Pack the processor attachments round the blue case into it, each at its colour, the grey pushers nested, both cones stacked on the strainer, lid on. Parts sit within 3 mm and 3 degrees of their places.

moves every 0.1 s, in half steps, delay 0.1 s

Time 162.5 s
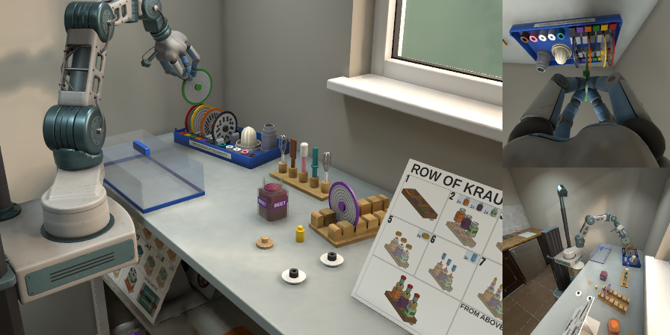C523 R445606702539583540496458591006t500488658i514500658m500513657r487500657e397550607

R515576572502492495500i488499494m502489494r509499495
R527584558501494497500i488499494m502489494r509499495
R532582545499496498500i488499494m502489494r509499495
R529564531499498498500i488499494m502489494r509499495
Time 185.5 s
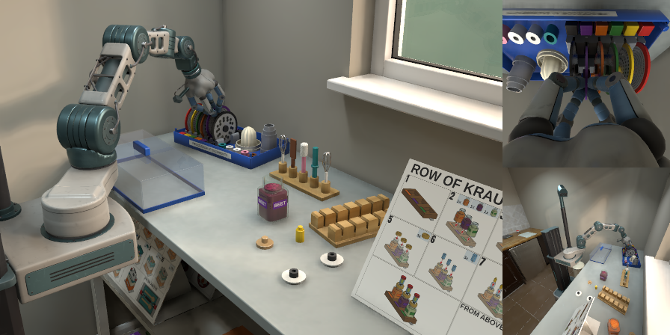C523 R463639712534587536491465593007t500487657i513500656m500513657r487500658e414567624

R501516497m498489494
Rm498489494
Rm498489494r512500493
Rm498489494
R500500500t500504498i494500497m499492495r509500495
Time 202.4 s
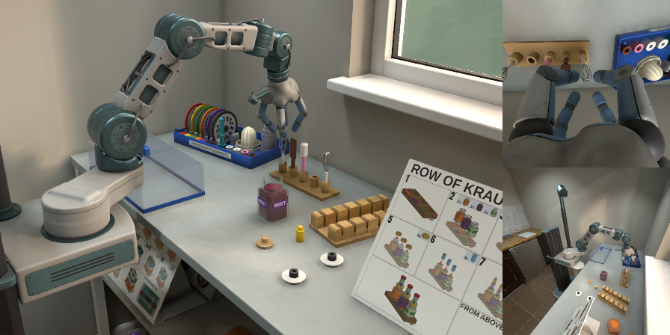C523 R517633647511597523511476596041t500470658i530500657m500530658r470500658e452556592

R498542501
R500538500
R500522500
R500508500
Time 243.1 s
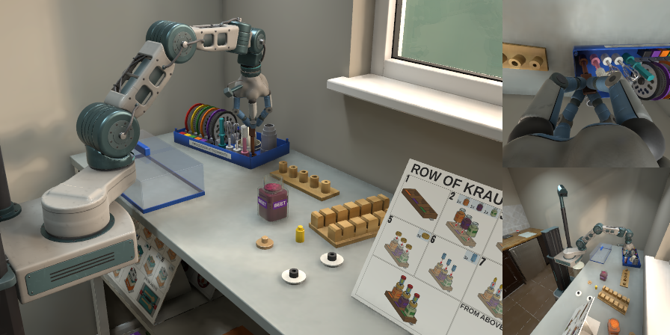C523 R495635670503598518498482598007t500488657i513500656m500514657r487500657e445562605

Rt499518489i474499483m498474483r529499480
Rt499518489i474498483m498474483r529498480
Rt499518489i474498483m498474483r529498480
R500502500t499518489i474498483m498474483r529498480
R500512500t499518489i474498483m498474483r529498480
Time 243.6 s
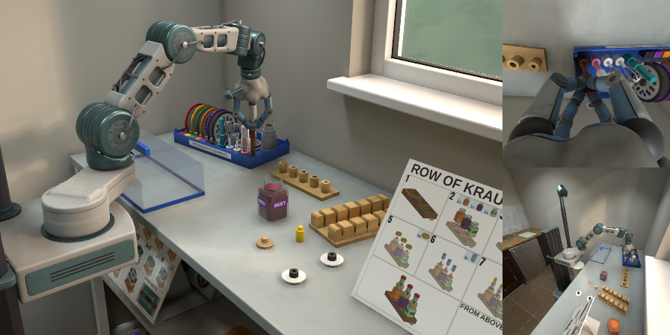C523 R495637670503598518498482598007t500488657i513500656m500514657r487500657e445562605

R500522500t499518489i474498483m498474483r529498480
R500526500t499518489i474498483m498474483r529498480
R500524500t499518489i474498483m498474483r529498480
R499516498t499518489i474498483m498474483r529498480
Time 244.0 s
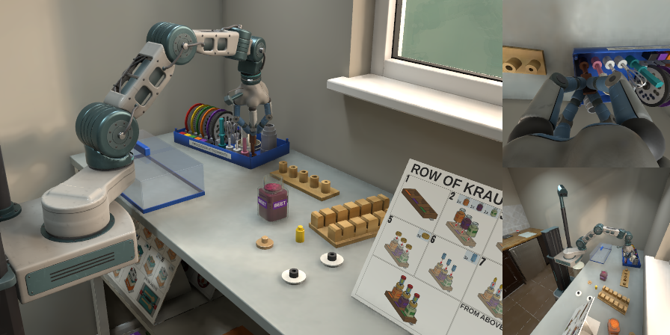C523 R495641670503598518498482598007t500488657i513500656m500514657r487500657e446563606

Rt499518489i474498483m497474483r529498480
Rt499518489i474498483m497474483r529498480
Rt499518489i475498483m497474483r529498480
Rt499514492i480498488m498480488r523498486
Rt500505498i493499497m499493497r508499496
Rt500499500i501500500m500501500r499500500
Rt500497500i503500500m500503500r497500500
Rt500495499i505500499m500505499r495500499
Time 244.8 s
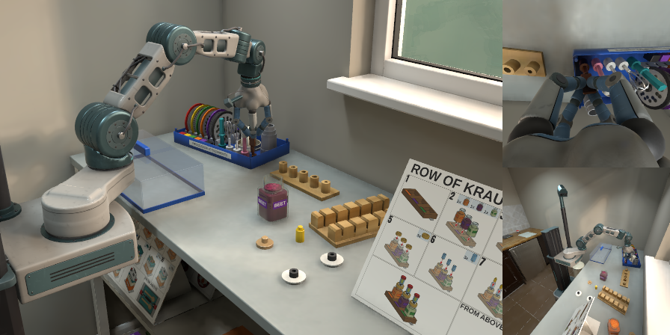C523 R495643670503598518498482598010t500486657i515500657m500516657r485500658e445563606

Rt500492500i507500500m500507500r493500500
Ri507500500m500507500
Rt500496501i503500501m500503501r497500501
Rr499500500
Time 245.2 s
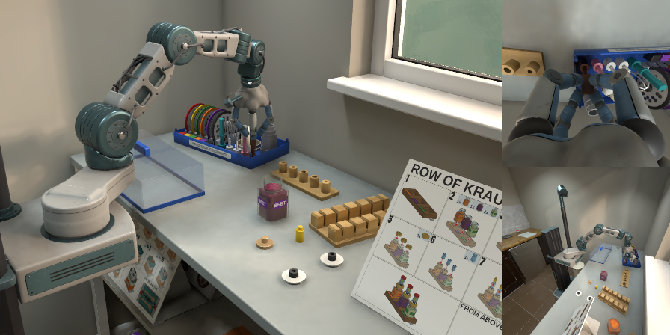C523 R495643670503598518498482598025t500479657i522500657m500523657r479500658e445563606

Rm500499500
Rm500499500
hold
hold
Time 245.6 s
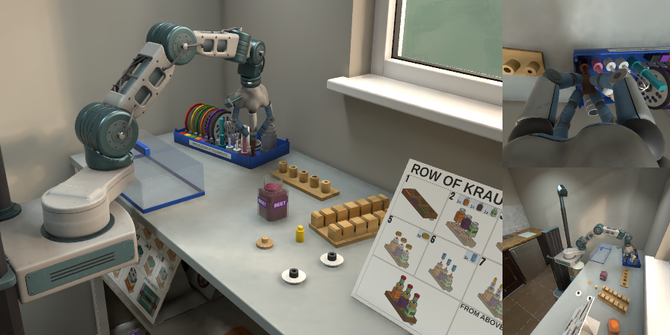C523 R495643670503598518498482598025t500478658i522500658m500522657r478500657e445563606

R500490500t500497500i503500500m500503500r497500500
R500478500
R500464500
R497456499m500501500
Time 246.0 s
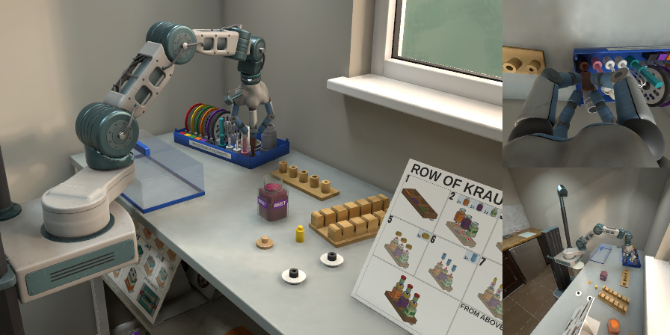C523 R495640670503598519498482598030t500476658i524500658m500524657r476500657e445563606

R484442494499502498500
R467434486501504497500
R439438477500506496500
R418452469500506496500e404450469
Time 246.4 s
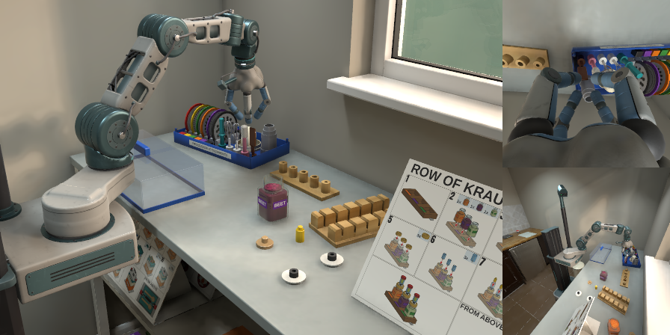C523 R491627668505598519500481598031t500475658i525500658m500525657r475500657e441558603

R405470465500506496500
R399484463497506495500
R400496460497506495500
R399504463498506496500
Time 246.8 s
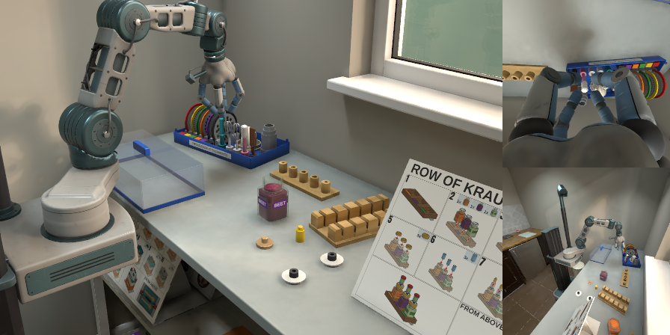C523 R470621660510598519503480598031t500475658i525500658m500525657r475500657e420547595

R398508461497506497500
R399510463496506495500
R399514463496506495500
R399516463497506495500
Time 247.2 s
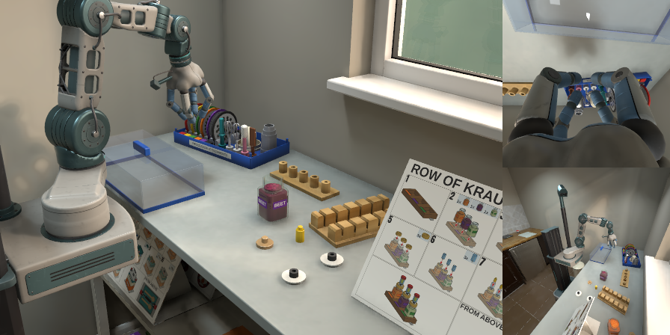C523 R449623652514597518507481598031t500475658i525500658m500525657r475500657e401542585

R402518464497506495500
R402518464497508495500
R405520466497508495500
R412522470498506496500
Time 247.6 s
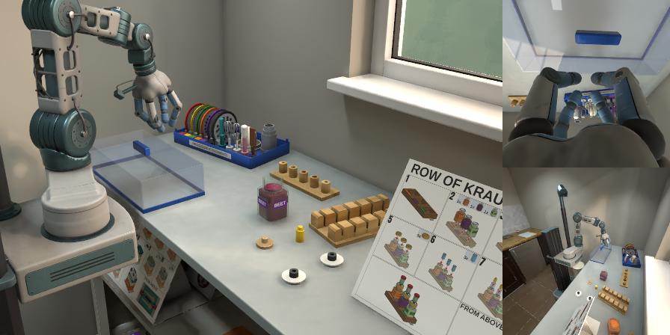C523 R428627644519597516511481598031t500475658i525500658m500525657r475500657e385540575

R432518476501504497500e459500473
R453512484501504497500e470502483
R476506491
R493504499
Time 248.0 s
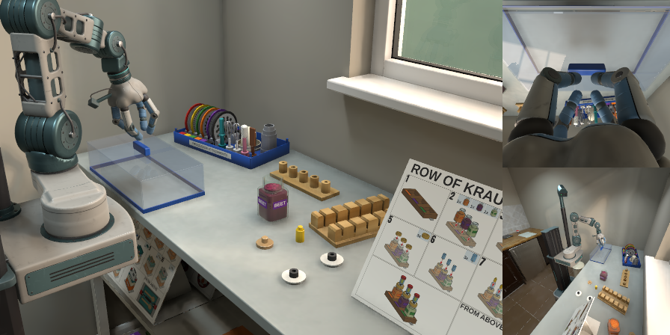C523 R415631640523596516514480597031t500475658i525500658m500525657r475500657e377540568

R500502500
hold
hold
hold
R500506500t500495500i506500500m500506500r494500500
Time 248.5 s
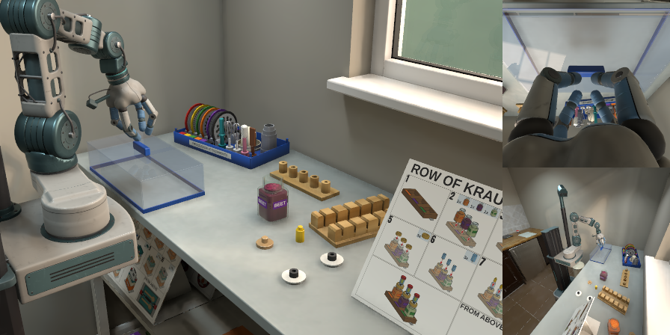C523 R414631640522596516514480597031t500475658i525500658m500525657r475500657e376540568

R498514501t500493500i507500500m500507500r493500500
R498518501
R498520501
R499524498
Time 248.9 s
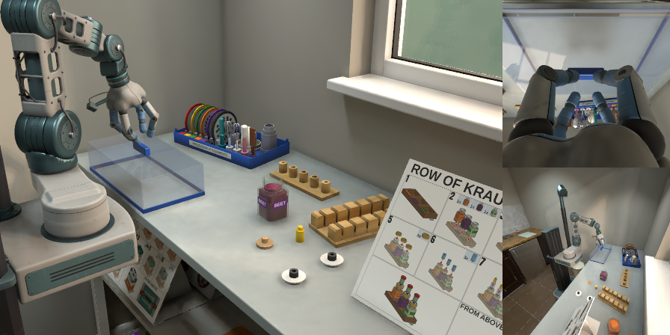C523 R414633640522596516514481597042t500469658i530500658m500530658r470500657e377540569

R499528498
R500530500
R500528500
R502518499
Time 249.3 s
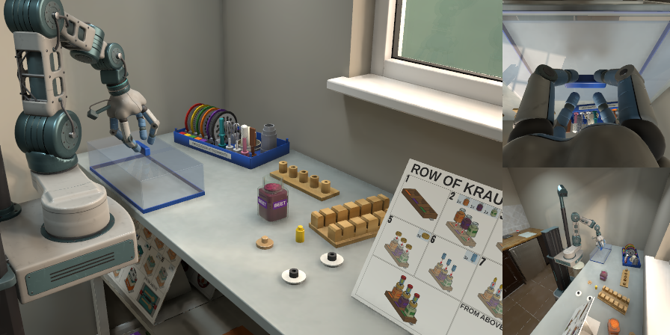C523 R414639640522596516514481597044t500468658i532500658m500532658r469500658e377540571

hold
hold
Rt500505500i495500500m500495500r505500500
hold
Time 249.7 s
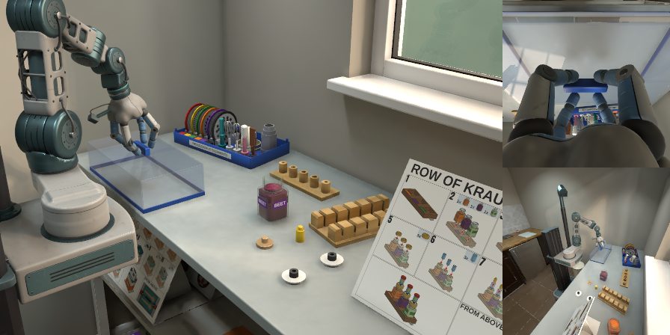C523 R414641640522596516514481597044t500469657i531500657m500532658r469500658e378540573

R500502500t500505500m500495500r505500500
Rt500505500i495500500m500495500r505500500
Rt500505500i496500500m500495500r505500500
Rt500502500i495500500m500499500r501500500
Rt500503498i495500498m500494497r506500497
Rt500510495i485500493m500484492r516500492
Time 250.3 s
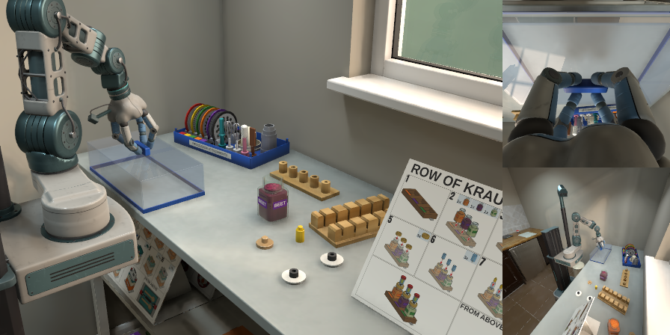C523 R414641640522596516514481597032t500476658i524500658m500526658r474500658e378540573

Rt500516492i477500487m500474486r526500486
Rt500517492i475500486m500473486r527500486
R500494500m500474486r526500486
R500476500
R503452503
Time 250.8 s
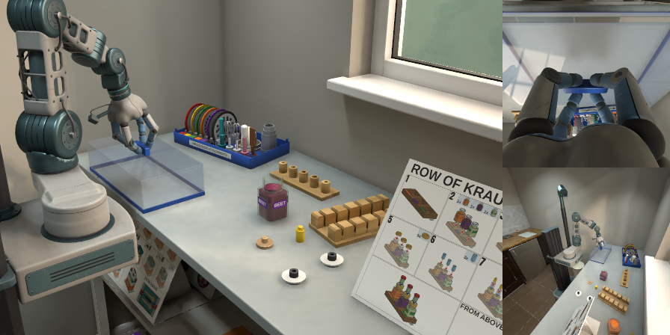C523 R414642640522596516514481597026t500478656i522500656m500523657r477500657e378540573

R513436514
R522428525501496497500
R539432546501492497500
R552440560502488499500
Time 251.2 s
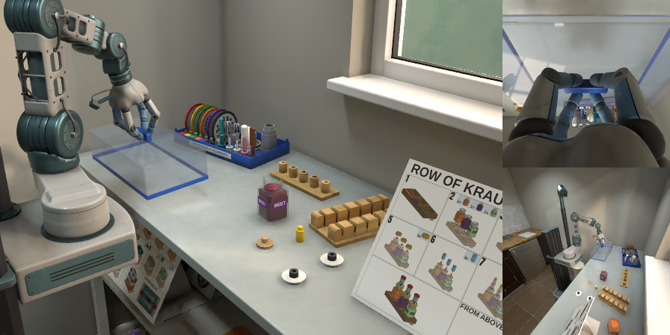C523 R416630643523596516513480597026t500478656i522500656m500523657r477500657e378540570

R559446567504486498500
R560446569503486497500
R560448569503488497500
R563454570503488497500
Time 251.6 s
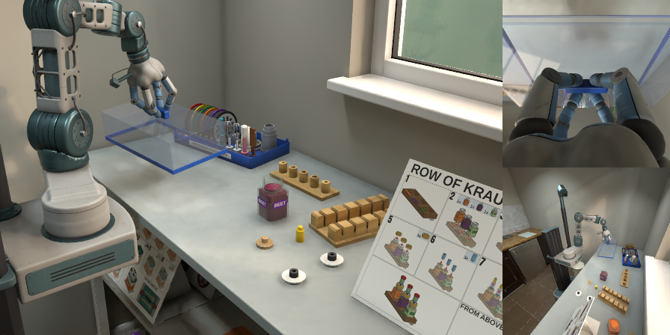C523 R428618656522596519503479598026t500478656i522500656m500523656r477500657e386541579

R566462573504490498500
R567470575504492498500
R570480576505496497500
R570488576
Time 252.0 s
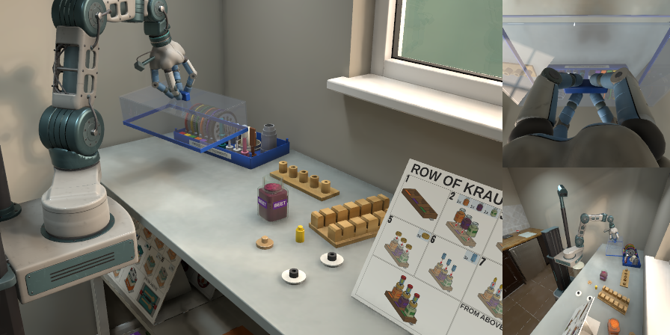C523 R442610672521595522496479598026t500478656i522500656m500523656r477500657e397544593

R568492572e551542573
R563496566503500497500
R548498548
R532496532
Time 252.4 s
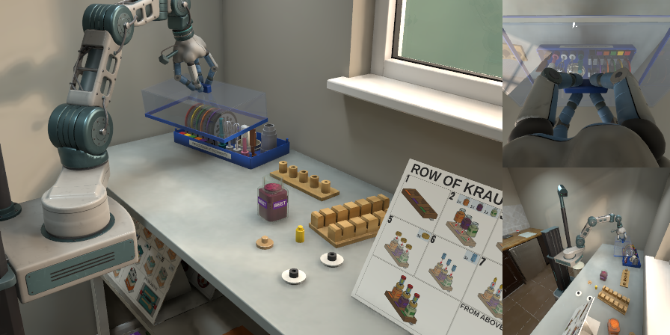C523 R456610688522595523495478597026t500478656i522500656m500523656r477500657e409553609

R516492517504500498500
R506494508
hold
R502494499
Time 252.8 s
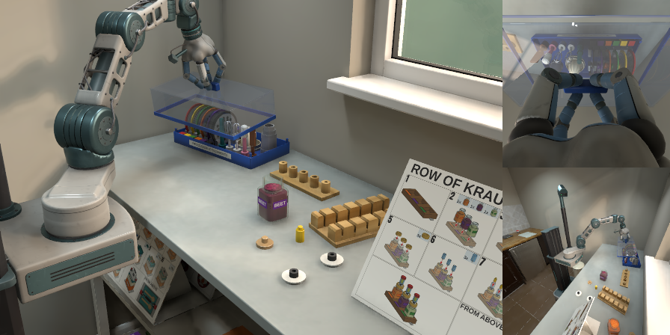C523 R461610692523594524495477597026t500478656i522500656m500523656r477500657e413557614

hold
hold
hold
hold
R499496498
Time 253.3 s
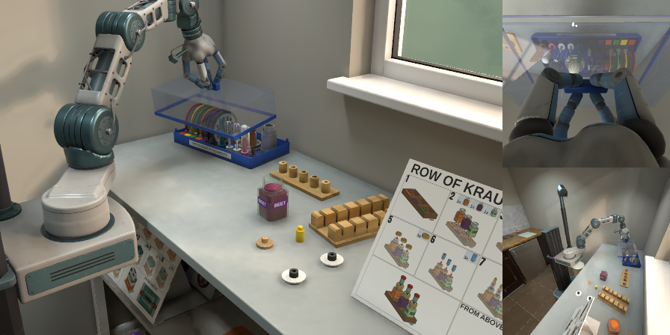C523 R461610693523594524495477597026t500478656i522500656m500523656r477500657e413557614

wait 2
R511502510502500499500
R524508524
R533514533503500497500
R534518535503500497500
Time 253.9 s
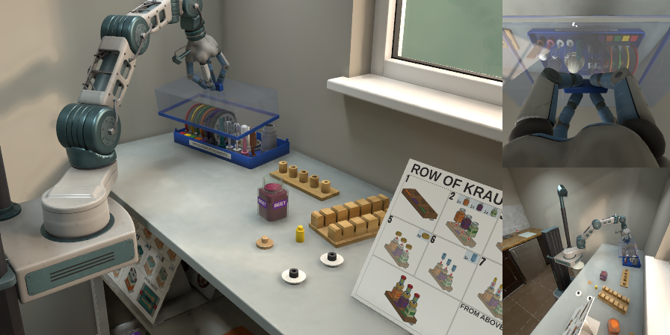C523 R465611696524594524495476597026t500478656i522500656m500523656r477500657e416560617

R527520530
R522526525
R517528518
R513530514
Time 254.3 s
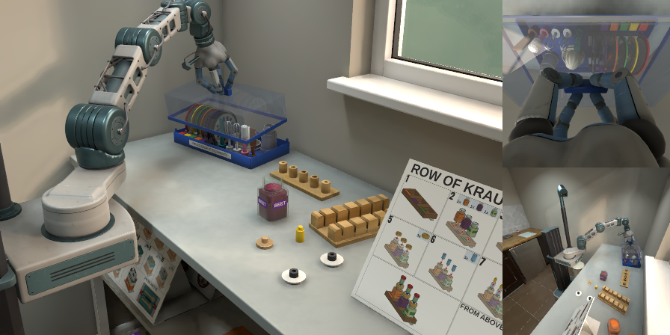C523 R470617702525594525495476597026t500478656i522500656m500523656r477500656e422568624

R511526510
R508520507
R504510505
R503502501
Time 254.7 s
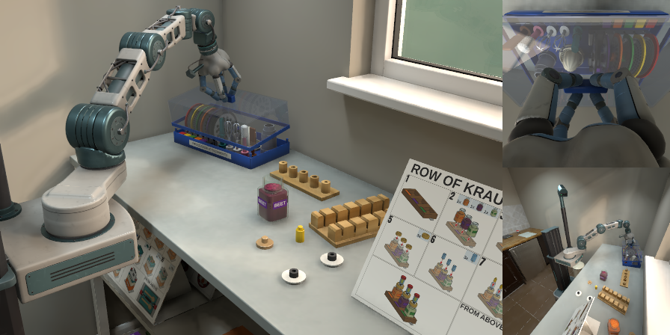C523 R473624705525594525495475597026t500478656i522500656m500523656r477500656e424572625

hold
hold
R499496498
Ri476499486m500476487r524499487
hold
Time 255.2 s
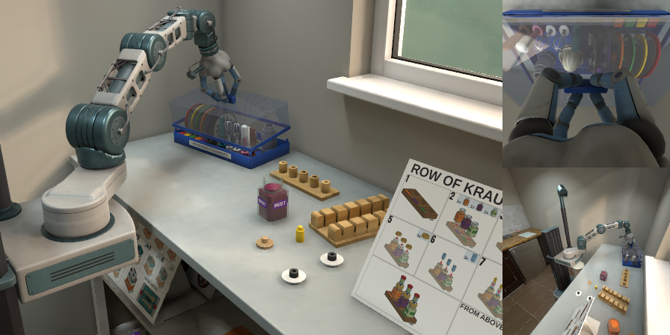C523 R473624705525594525495475597026t500478656i522500656m500523656r477500657e424572626

hold
R499500498
R500506500
R501510502498500501500
R500512500
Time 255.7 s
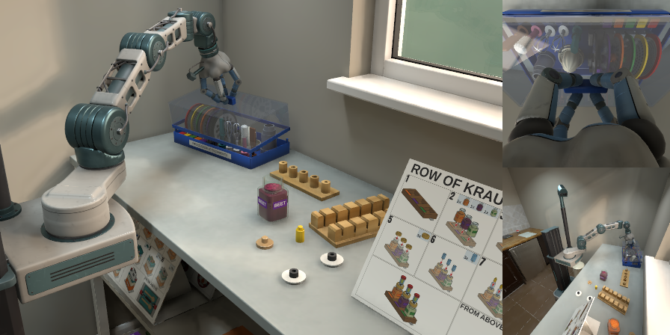C523 R473625705525594525495475597026t500478656i522500656m500523656r477500657e424572626

R503512501499500503500
R500510500
hold
hold
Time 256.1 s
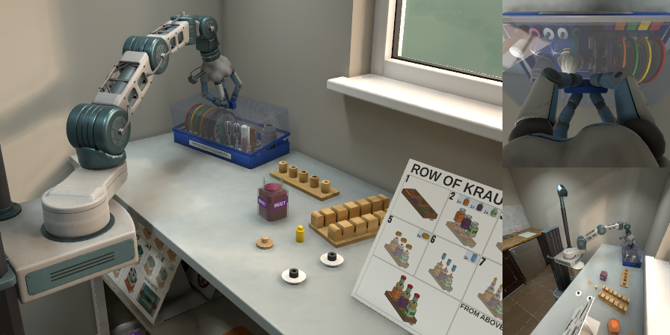C523 R473629706523594524495477597026t500478656i522500656m500523656r477500657e426574627

R497494499
hold
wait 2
R503498501t500513494i478499488m500479490r521499489
R503502503t500511495i481499490m500481491r519499491
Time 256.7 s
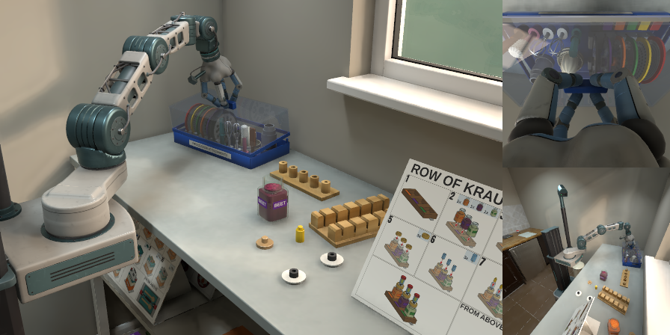C523 R473629706523594524495476597026t500478656i522500656m500523656r477500657e426574627

R506504504t500510495i482499491m500483492r517499492
R506502504t500509496i483499492m500484493r516499493
R507502506i484499492r516499493
R505504506502500499500i485499493m500485493r516499493
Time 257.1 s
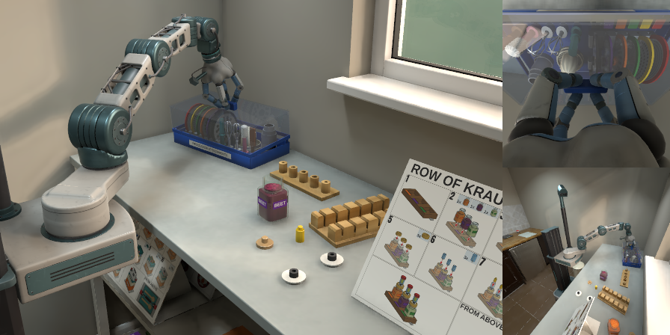C523 R474630707523594524495477597027t500478656i522500656m500524657r476500657e427577628

R505504506t500508497i485499493r515499493
R504504505501500497500i486499493r515499493
Ri486499493r515499493
R502500504
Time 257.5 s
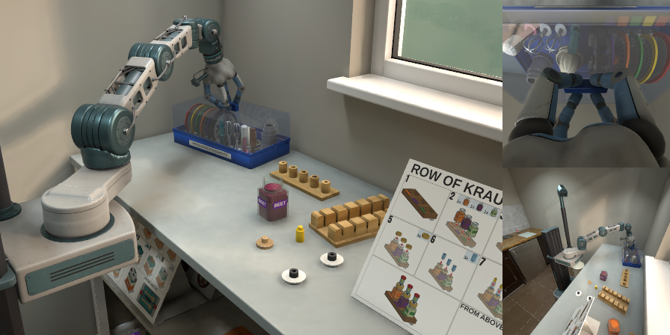C523 R475631708523594524495476597028t500478656i522500656m500524658r476500658e428580629

Rt500507497i487499494m499485493r516499493
hold
hold
R501500502t500504499i493499497m500492497r508499497
Rt500500501i499500500m500499500r500500499
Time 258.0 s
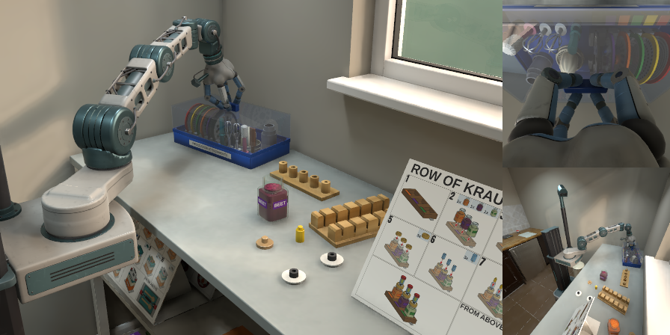C523 R475632708524594524495476597028t500478656i522500656m500524658r475500658e429581629

R500498500t500498500i502500500m500502500r498500500
Rt500496500i504500500m500504500r496500500
R498496501t500488500i512500500m500511499r490500499
R498490501t500482501i519500501m500516499r485500499
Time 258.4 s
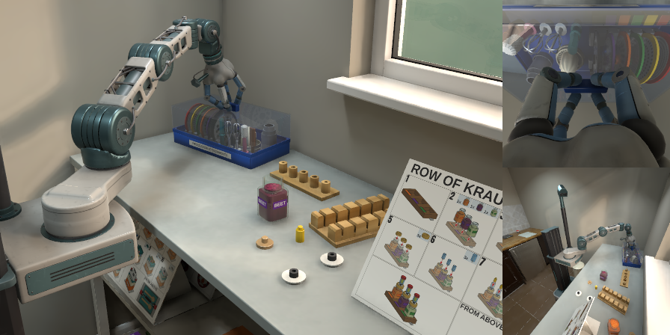C523 R475631708524594524495476597034t500475656i525500656m500528658r472500658e428580629

R493474494502500499500i515500501
R489454485t500493501i507500501m500506500r494500500e480466485
R479434468503500497500e462438469
R471428452t500501500m500498500r501500500e452420452
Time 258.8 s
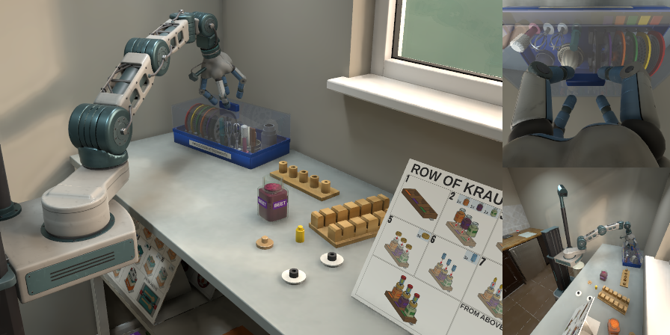C523 R474624706525594525495475597063t500459658i540500657m500541658r459500657e426576628

R467434429r501500500e448414434
R468446416
R465454410
R464454411497500503500
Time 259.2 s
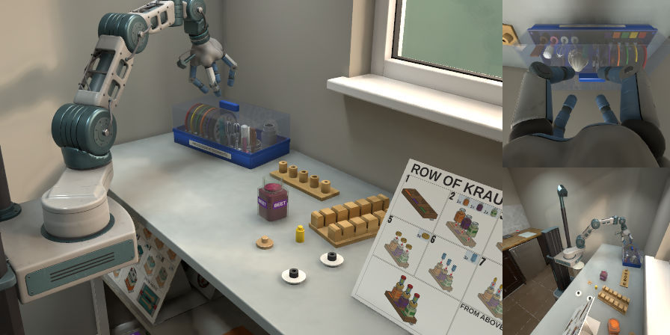C523 R467611691526593527494474596061t500460658i540500658m500540658r460500657e415558614

R467456414
R470460419
R476470438496502502500
R485480458
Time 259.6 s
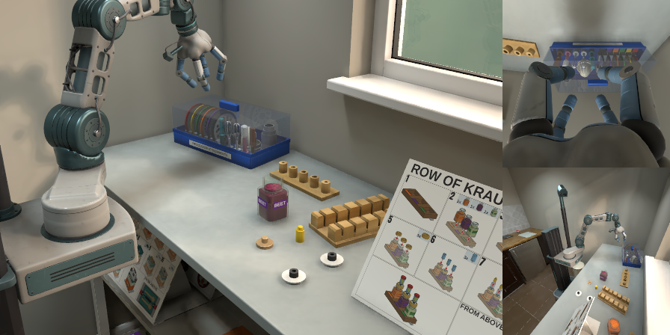C523 R460602673525593527495474596061t500460658i540500658m500540658r460500657e405546597

R493490481496500502500
R498496492
hold
hold
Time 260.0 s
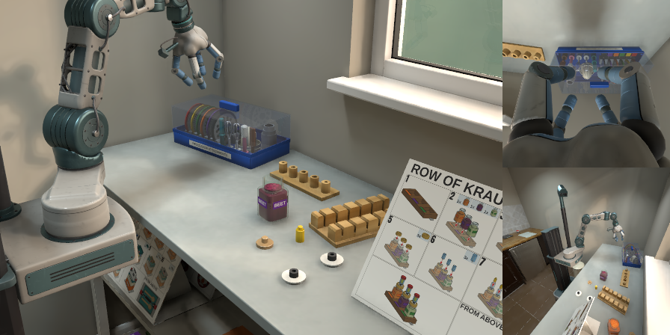C523 R458600669524594525495475597061t500460658i540500658m500540658r460500657e403544593

hold
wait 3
R501502502
hold
R500500500
